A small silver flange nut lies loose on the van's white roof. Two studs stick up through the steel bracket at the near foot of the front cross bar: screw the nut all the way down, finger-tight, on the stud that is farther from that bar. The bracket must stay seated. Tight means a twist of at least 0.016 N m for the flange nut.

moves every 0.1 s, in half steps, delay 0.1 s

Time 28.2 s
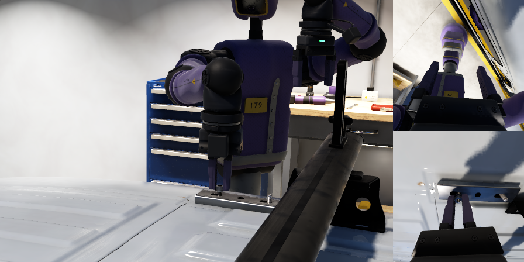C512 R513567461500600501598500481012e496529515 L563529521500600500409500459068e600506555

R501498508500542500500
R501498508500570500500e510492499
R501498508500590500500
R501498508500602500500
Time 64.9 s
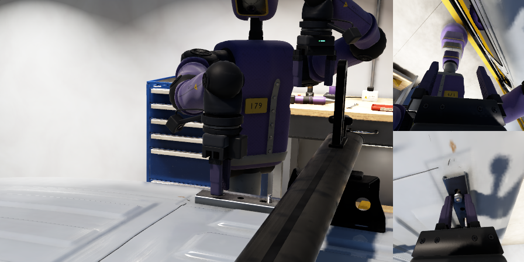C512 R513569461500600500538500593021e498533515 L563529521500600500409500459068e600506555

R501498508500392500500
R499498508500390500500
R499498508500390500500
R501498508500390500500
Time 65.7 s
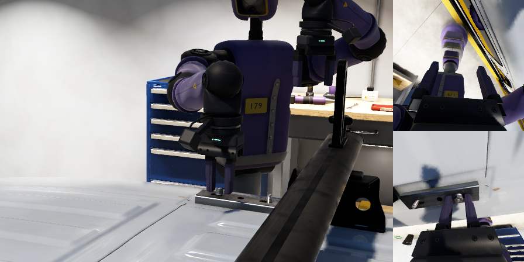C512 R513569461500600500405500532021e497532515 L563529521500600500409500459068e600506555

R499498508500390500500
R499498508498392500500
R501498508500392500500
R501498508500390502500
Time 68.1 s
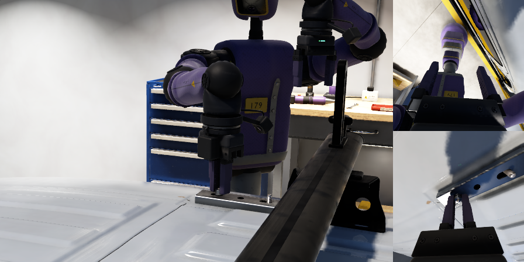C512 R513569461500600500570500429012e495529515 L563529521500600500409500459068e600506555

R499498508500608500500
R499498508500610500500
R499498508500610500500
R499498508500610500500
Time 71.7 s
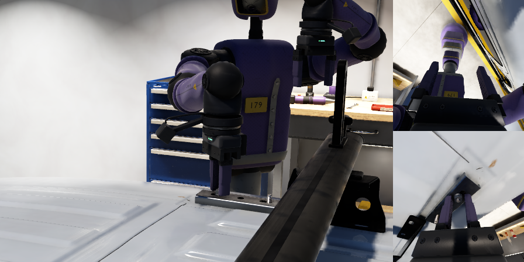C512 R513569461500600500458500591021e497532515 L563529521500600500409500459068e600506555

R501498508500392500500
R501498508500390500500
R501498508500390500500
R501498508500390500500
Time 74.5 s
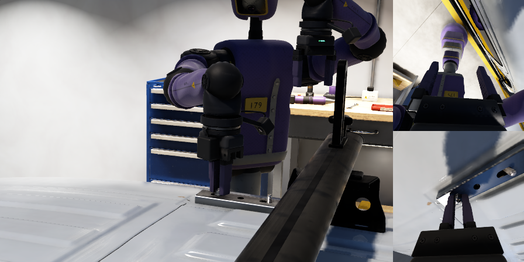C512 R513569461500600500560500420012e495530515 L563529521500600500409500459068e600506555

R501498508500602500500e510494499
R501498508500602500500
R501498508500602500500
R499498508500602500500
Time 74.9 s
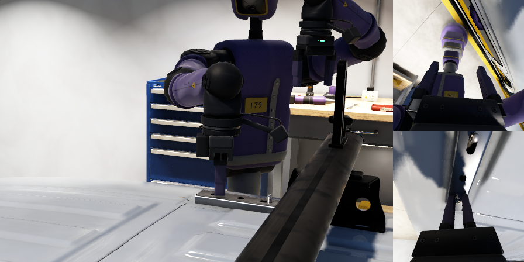C512 R513569461500600500487500401012e495530515 L563529521500600500409500459068e600506555

R501498508500600500500
R501498508500600500500
R501498508500602498500
R501498508500602498500
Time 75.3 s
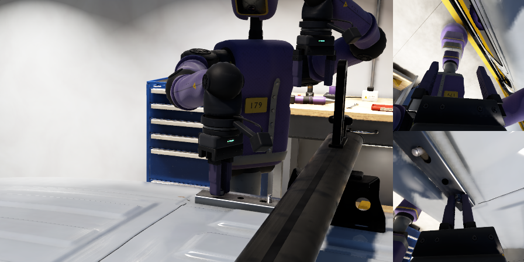C512 R513569461500600500428500431012e496531515 L563529521500600500409500459068e600506555

R501498508500602500500
R501498508498602500500
R501498508498602500500
R501498508500602500500
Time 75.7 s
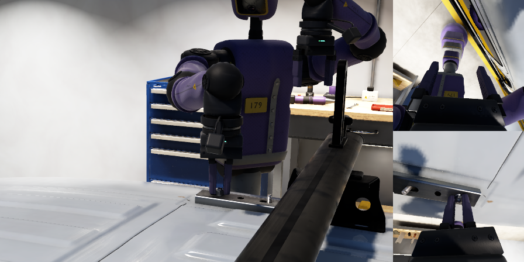C512 R513569461500600500401500511012e497532515 L563529521500600500409500459068e600506555

R501498508500600498500e508494499
R501498508498600498500e502496498
R501498508500602500500
R501498508500602500500
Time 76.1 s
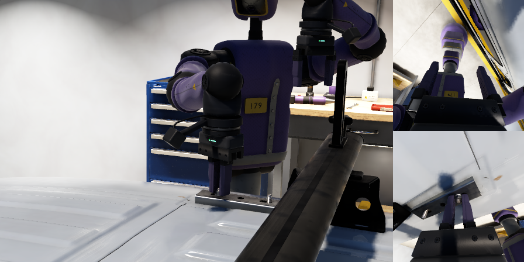C512 R513569461500600500436500577012e497532515 L563529521500600500409500459068e600506555

R501498508498602500500
R501498508498602500500
R501498508500600500500
R501498508500598500500
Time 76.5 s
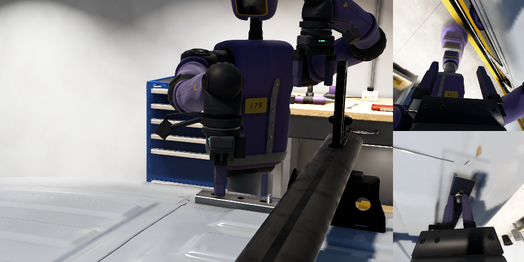C512 R513569461500600500508500600012e498533515 L563529521500600500409500459068e600506555

R501498508498588500500
R501498508498572500500
R501498508500542500500
R501498508500514500500
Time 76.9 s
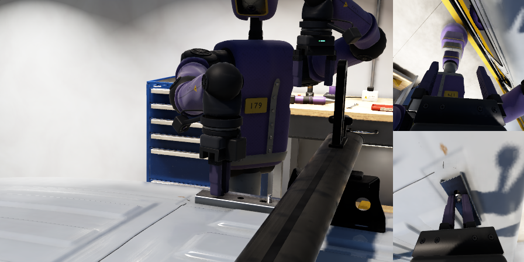C512 R513569461500600500560500580012e498534515 L563529521500600500409500459068e600506555

hold
hold
R501498508500500500510
R501498508498498500509
R501498508498494500500
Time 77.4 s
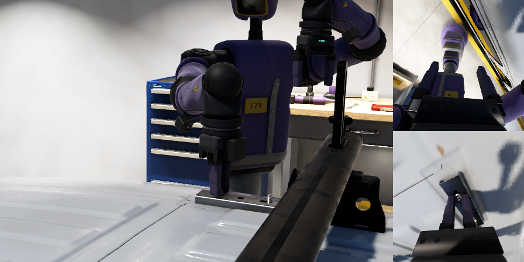C512 R513569461500600501565500576012e499534515 L563529521500600500409500459068e600506555

R499498508500486500500
R499498508500458500500
R501498508500430500500
R501498508500410500500
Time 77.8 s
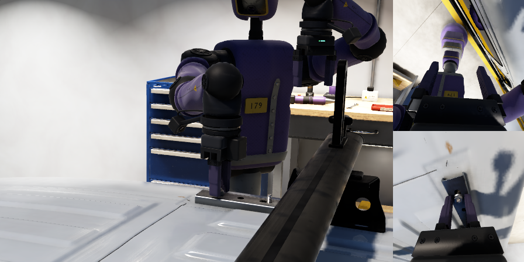C512 R513569461500600500546500589021e498534515 L563529521500600500409500459068e600506555

R501498508500396500500
R499498508500392500500
R499498508500392500500
R501498508500390500500e502486500
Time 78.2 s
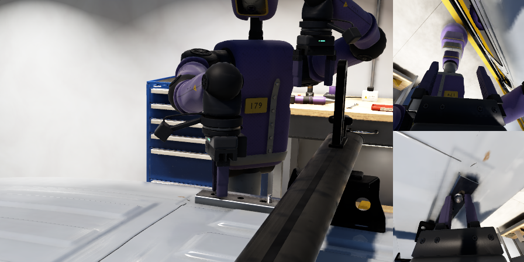C512 R513569461500600500470500595021e498533515 L563529521500600500409500459068e600506555

R501498508500390500500
R499498508500392500500
R501498508500392500500
R501498508500390500500
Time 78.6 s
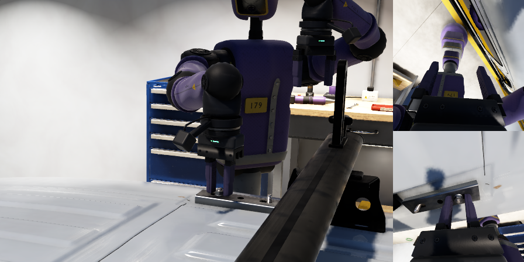C512 R513569461500600500409500542021e497532515 L563529521500600500409500459068e600506555

R501498508498390500500
R499498508498392500500
R499498508500392502500
R501498508500390502500
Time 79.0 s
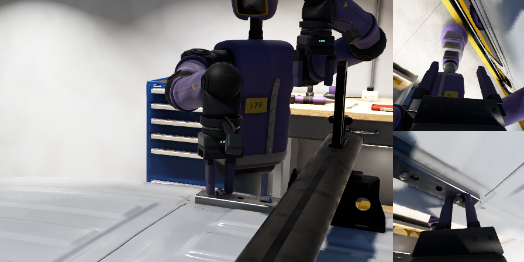C512 R513569461500600500408500461021e496531515 L563529521500600500409500459068e600506555

R501498508500390500500
R501498508500392500500
R501498510500392500500
R501498508500390500500
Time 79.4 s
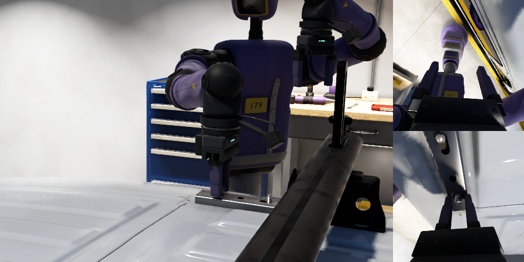C512 R513569461500600500467501406021e496531515 L563529521500600500409500459068e600506555

R501498508498390500500
R501498508498390500500
R499498508500390502500
R499498508500392502500e506486499
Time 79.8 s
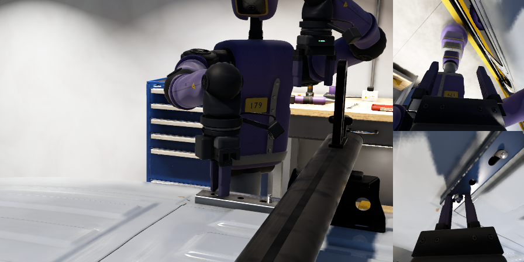C512 R513569461500600500539500408021e495530515 L563529521500600500409500459068e600506555

R501498508498394500500
R499498508498404500500
R501498508500422500500
R501498506500456500500
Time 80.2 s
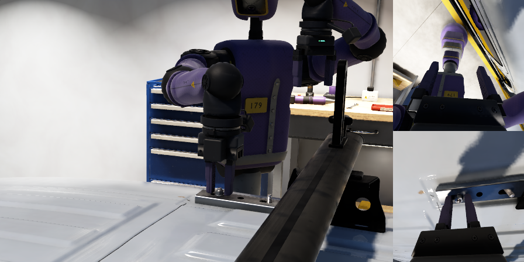C512 R513569461500600500595500469021e494529515 L563529521500600500409500459068e600506555

R501498506500486500500
hold
R501498510500500500496
hold
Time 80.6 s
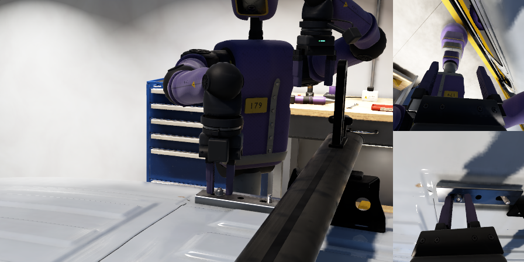C512 R513569461500600500598500481021e495529515 L563529521500600500409500459068e600506555

R499498508
R499498506500500500496
hold
R501498508500502500497
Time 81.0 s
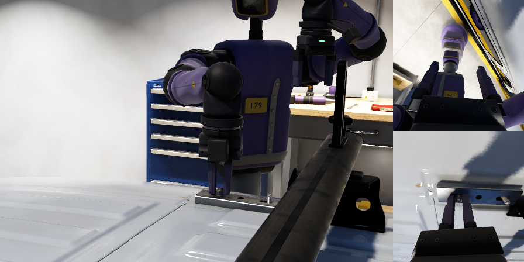C512 R513569461500600500598500482013e495529515 L563529521500600500409500459068e600506555

hold
R501498508500500500497
R501498508498500500497
R501498508498506500497
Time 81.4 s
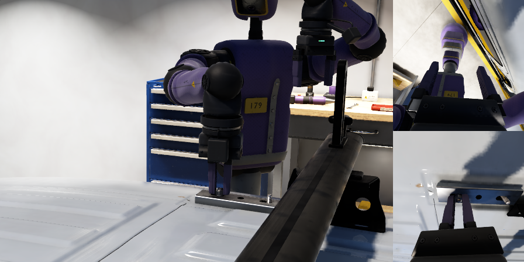C512 R513569461500600500598500481013e495529515 L563529521500600500409500459068e600506555

R501498508500516500500
R501498508500542500497
R501498508500568500500
R501498508500588500500
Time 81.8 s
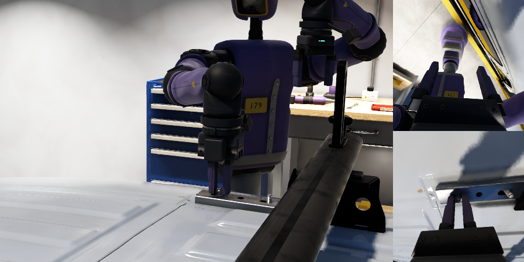C512 R513569461500600500594500465013e495529515 L563529521500600500409500459068e600506555

R501498508500600500500
R501498508500606500500
R501498508500608500500
R501498508500608500500
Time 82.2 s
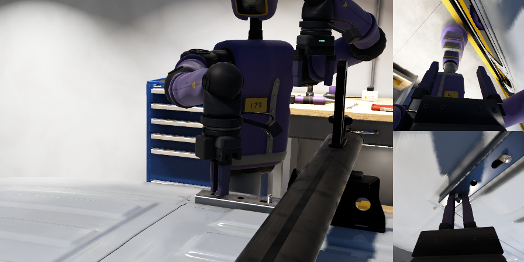C512 R513569461500600500538500407013e496530515 L563529521500600500409500459068e600506555

R501498508500606500500
R501498508498606500500
R501498508498608500500
R501498508500608498500
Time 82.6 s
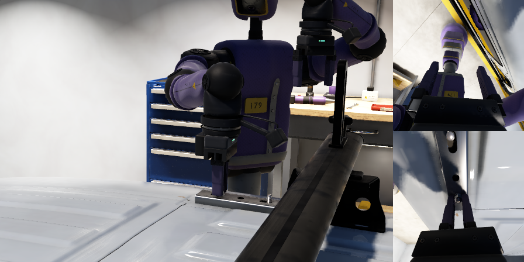C512 R513569461500600500458500409013e496531515 L563529521500600500409500459068e600506555

R501498508500606498500
R501498508500606500500e510496499
R501498508500608500500e508492499
R501498508500608500500
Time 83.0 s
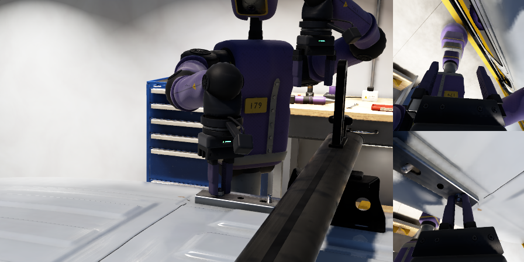C512 R513569461500600500405500468013e496531515 L563529521500600500409500459068e600506555

R501498508500606500500
R501498508498606500500
R501498508498606500500
R501498508500594498500
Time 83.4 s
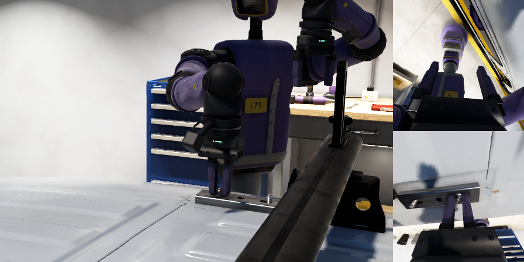C512 R513569461499600500411499546013e497532515 L563529521500600500409500459068e600506555

R501498508500576498500
R501498508498544500500
hold
R501498508500502500500
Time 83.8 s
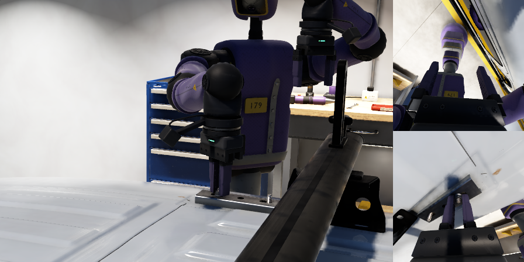C512 R513569461500600500441500581013e497532515 L563529521500600500409500459068e600506555

hold
hold
R501498508500522500500
R501498508500546500500
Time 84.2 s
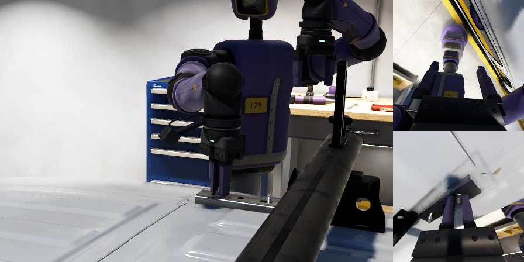C512 R513569461500600500444500583013e497532515 L563529521500600500409500459068e600506555

R501498508500554500500
R499498508498556500500
R499498508498556500500
R499498508500552500500
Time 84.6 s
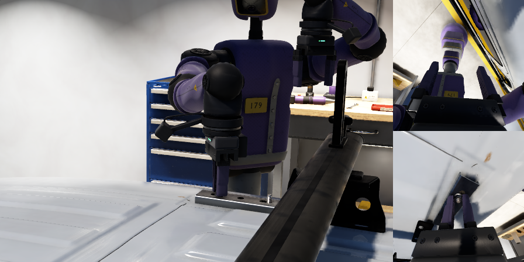C512 R513569461500600500476500597014e498533515 L563529521500600500409500459068e600506555

R501498508500532500500
R501498508500510500506
hold
hold
hold
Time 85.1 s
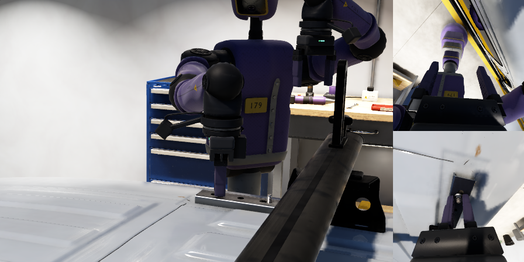C512 R513569461500600500500500600014e498533515 L563529521500600500409500459068e600506555

hold
R501498508498500500516
hold
hold
hold
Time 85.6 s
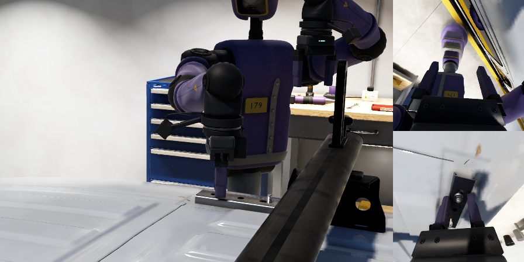C512 R513569461500600500500500600030e498533515 L563529521500600500409500459068e600506555

R499492508500500500506
R499478508
R501456512500500500516
R500434520
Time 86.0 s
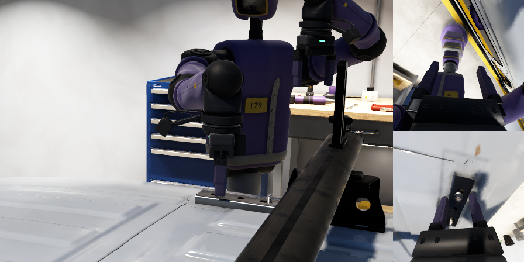C512 R513567461500600500500500600036e498532515 L563529521500600500409500459068e600506555

R499420532500500500518e484464501
R498414546e459448504
R497424554e447444511
R495446556e453454514 Le498498500
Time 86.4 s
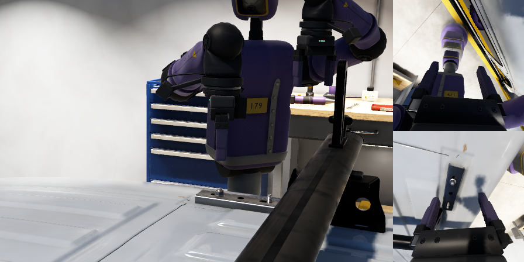C512 R513551466499600499500501600068e492525515 L563529521500600500409500459068e600506555

R498468544e471472511
R500486522e494488503
hold
hold
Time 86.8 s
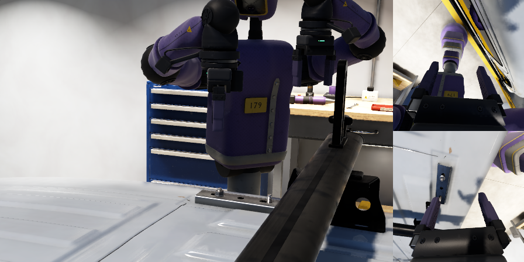C512 R512543474499600499500501600068e484518518 L563529521500600500409500459068e600506556

R501500506
hold
hold
hold
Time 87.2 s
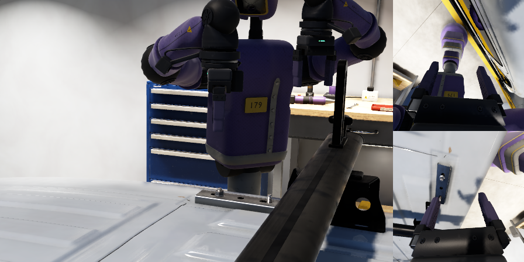C512 R512543474500600500500500600068e484518518 L563529521500600500409500459068e600506556

hold
R502498502
hold
hold
hold
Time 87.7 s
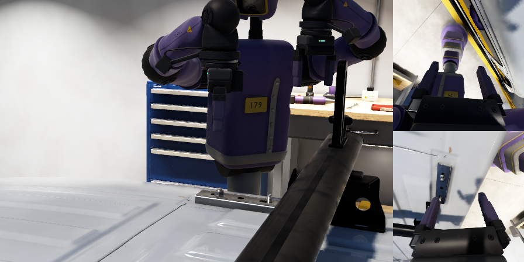C512 R512543473500600500500500600068e484518518 L563529521500600500409500459068e600506556

hold
hold
hold
hold
